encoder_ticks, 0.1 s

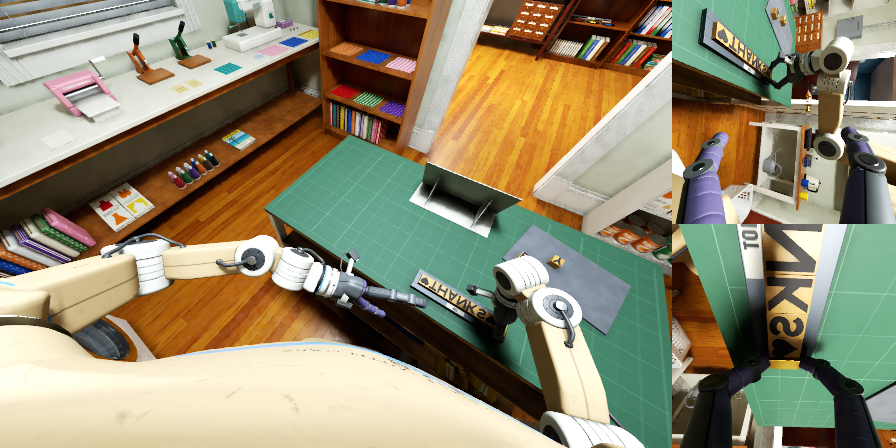R joints 1 13 2 95 -26 -107 48, 284 -401 892, -16 -33 -93, 90 -44 0, 27, tips 0 -22 145, 0 22 146. L joints 35 25 -77 106 -27 -3 -144, 230 -93 1051, -8 -94 -34, -3 -34 94, 126, tips 0 75 146, 0 -74 147. Torso joints 685. Base. Head 10 55. Camera 84 13 1543, 56 10 -82, 17 -98 0
2063,2192,2066,3132,1758,830,2597,27,0,-22,145,0,22,146,2450,2338,1167,3252,1737,2013,414,126,0,75,146,0,-74,147,685,0,0,2048,2162,2673

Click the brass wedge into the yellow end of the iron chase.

2061,2192,2067,3137,1758,829,2596,14,0,-20,144,0,20,145,2450,2338,1167,3252,1737,2013,414,126,0,75,146,0,-74,147,684,0,0,2048,2161,2673
